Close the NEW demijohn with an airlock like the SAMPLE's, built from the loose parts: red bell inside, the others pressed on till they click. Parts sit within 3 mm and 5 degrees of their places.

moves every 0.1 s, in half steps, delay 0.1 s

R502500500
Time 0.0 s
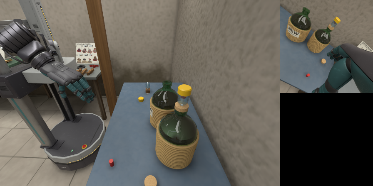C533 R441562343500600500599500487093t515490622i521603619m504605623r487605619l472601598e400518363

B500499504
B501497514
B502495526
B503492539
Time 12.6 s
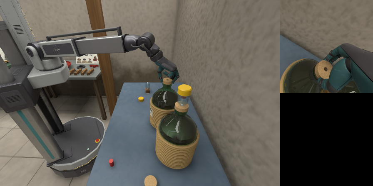C533 R535577398501600502598500482043t514518622i524575623m506576623r492529564l483531556e485531408

R500494502
R500494502
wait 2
R500498502
R500500502t504530491i498485497m499484495
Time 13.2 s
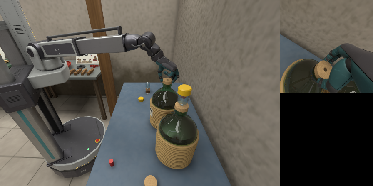C533 R535577398500600502598501482043t514517622i524575623m506576623r492529564l483531556e485529408

Rt501510499i499495500m500495499
Rt500499500i500501500m500501500r500500501
Rr500500499
Rm500501500r500500499
Rt500500499i500501500r500500499
Rt500498500i500502500m500503500
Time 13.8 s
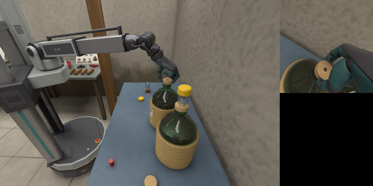C533 R535576398500600502598501483048t514515622i524578623m506578623r492529564l483531556e485530408

Rt500494500i500506500m500506500r500500503l500500502
Rt501495500m500507500l500500508
Rt501498500i500503500m500503500r499501508l500500510
R502498502t501501500m500499500l500501510
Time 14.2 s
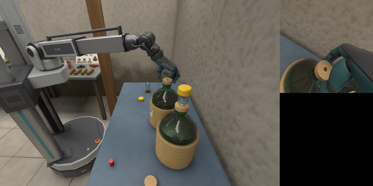C533 R535577398500600502598501483058t514510622i524583623m506584623r492528567l483531559e485530408

R502480502t501502500l500501506
R500464506r500501503l500501505
R499464520t500501500i500499500r500501503
R498476538
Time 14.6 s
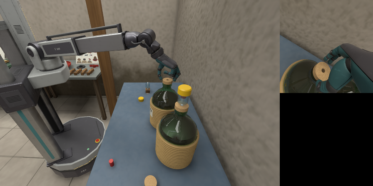C533 R535572398500600502598501483056t515512622i524583623m506583623r492530575l482532567e485526408

R493488566498498500500r500501501l500501502
R490496588498496500500
R487506604500496500500
R487516606500496500500
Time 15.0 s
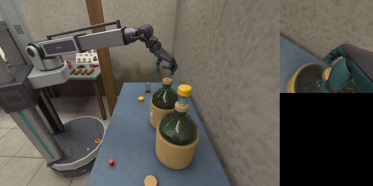C533 R534569411500600501599500484055t515512622i524582623m506583623r492531578l482532570e483523420

R483530601500496500500
R482540595500496500500
R480554587500496500500
R480566583500494500500
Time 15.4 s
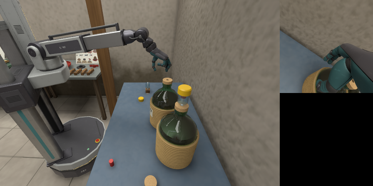C533 R530575433500600501599500487055t515512622i524582623m506583623r492531578l482532570e478529438

R478570577500494500500
R479572575500494502500
R478572577
R480568579500496500500
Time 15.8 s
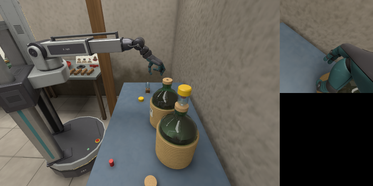C533 R525590450500600500600500491055t515512622i524582623m506583623r492531578l482532570e473542452

R480562583500494500500
R480560587500494500500
R482556589500496500500
R482554589502496500500
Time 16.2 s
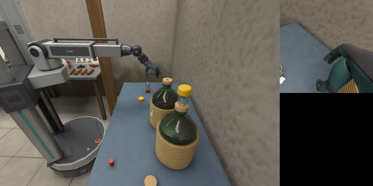C533 R521604468500600500600500494055t515512622i524582623m506583623r492531578l482532570e469554467

R482554589502496500500
R484548585500496500500
R489542570
R494534548
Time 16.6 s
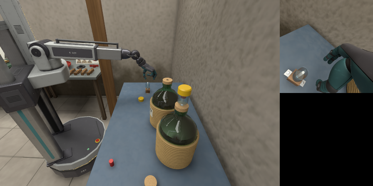C533 R517616487500600500600500497055t515512622i524582623m506583623r492531578l482532570e465563482

R497518524
hold
hold
hold
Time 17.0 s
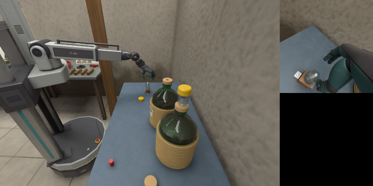C533 R516620494500600500600500497055t515512622i524582623m506583623r492531578l482532570e464567488

hold
hold
R500500496
hold
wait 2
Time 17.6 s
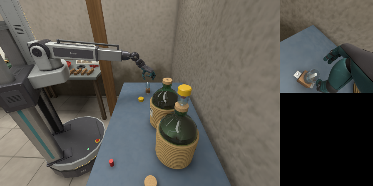C533 R516620493500600500600500497055t515512622i524582623m506583623r492531578l482532570e464567487

R496522504t500503500i500499500m500496500
R490542506t500504500i500498500m500495500
R490548504t500504500i500497500
R496544502t500503500m500497500
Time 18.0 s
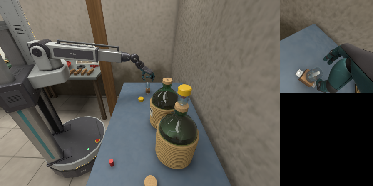C533 R515625494500600500600500497051t515514622i524582623m506580623r492531578l482532570e463571488

R500542502i500498500
R502536502t500502500i500498500
R500522500t500501500i500501500m500498499
Rt500508499i499497500m500495499r500499497l501499498
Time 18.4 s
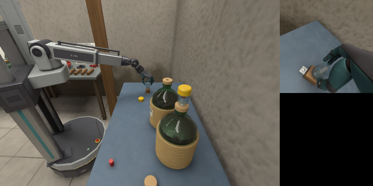C533 R514634494500600500600500497046t515517622i524579623m506577623r492531578l482532570e463578488

Rt500501500i500498500m500501500r499500500l500500501
Rt500503500m500497500r500500499l501500500
Rt500499501i500497500m500499501r500500501l500501502
Rt500503500i500494500m500495500
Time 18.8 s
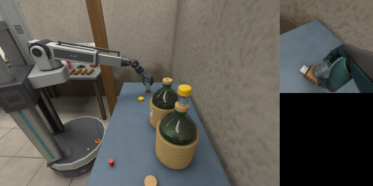C533 R514634494500600500600500497040t515521622i524577623m506575623r491531578l482532570e463579488

Rt500504500i500493500m500495500l500500501
Rt500505500i500492500m500494500
Rt500507498i500495499m500497499r500500499l501500499
Rt501516495i499492498m500494497r500499496l501499497
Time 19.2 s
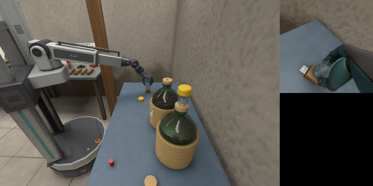C533 R514634494500600500600500497035t515521622i524571624m506570623r491531578l482532571e463579488

Rt502525492i498489497m500491496l502499496
Ri498488498r500499496l502499496
Rt503523493i498487498m500489497r500499496l502500496
Rr500499496l501499496
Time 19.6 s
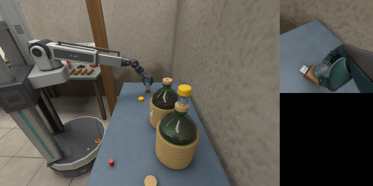C533 R514634494500600500600500497032t515523622i524571623m506570622r492530575l483531566e463579488

Ri499486497r500499496l501499496
Rr500499496l501499496
R500498500r500499496
R502476500r500499496l500500498
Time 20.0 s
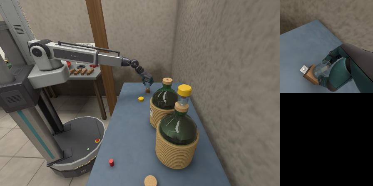C533 R514634494500600500600500497032t515523622i524571623m506569623r492529571l484530561e463579488

R502450498r500499496l500501498
R503434488
R507430472500502500500r500500497l500501499
R512428449500504500500
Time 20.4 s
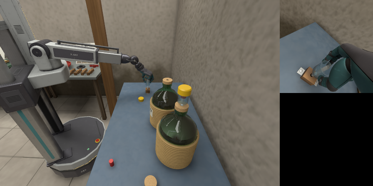C533 R514625493500600500600500497032t515523622i525571623m506569623r492528567l483530558e462571487

R517430429500504500500
R520434421500506500500t504523493r500501497l501500500
R520434417500508500500
R520434417500508502500
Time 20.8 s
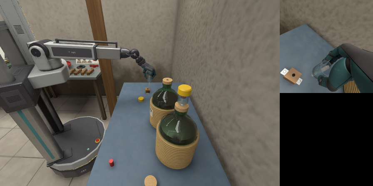C533 R518610479500600500600500494032t515523622i525571623m506569623r492528565l483531557e465558476

R520434419500508500500
R520430421500508500500
R518428423498508500500
R517424425498508500500
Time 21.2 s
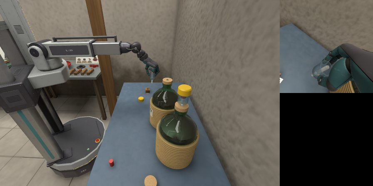C533 R521595461500600501599500488032t516523622i525571623m506569623r492529564l483531557e469546462

R515422431498510500500
R515418433500510500500
R515416435500508500500
R515418437498508500500
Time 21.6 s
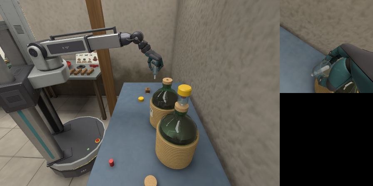C533 R525577445500600500598500481032t516523622i525571623m506569623r492529564l483531557e472531450

R515418433498510500500
R517424427500508500500
R520434421500508500500
R522446411500508500500
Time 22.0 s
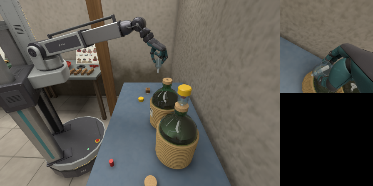C533 R528560430500600500597500475032t516523622i525571623m506569623r492529564l483531557e476516438

R524462405498506500500
R524476403498506500500
R522490407500506500500
R517504425
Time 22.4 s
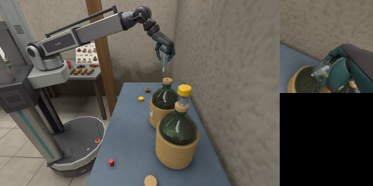C533 R532551409500600500595500470032t516523622i525571623m506569623r492529564l483531557e482507422

R512512451498502500500
R507508476
hold
hold
